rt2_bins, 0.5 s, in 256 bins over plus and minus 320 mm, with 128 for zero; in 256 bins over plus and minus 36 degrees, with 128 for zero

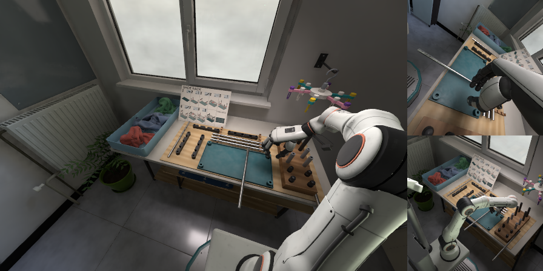R 577 -43 161, 1 1 -100, 10 100 1, 26, tips 21 43 177, 34 90 178, 8 90 178, -14 57 94, -30 55 84. Base. Camera 21 180 731, 70 22 -68, 29 -96 0

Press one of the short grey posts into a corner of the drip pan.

0 138 110 135 128 128 120 204 128 128 128 128 128 128 128 128 128 128 128 128 128 128 128 128 128 128
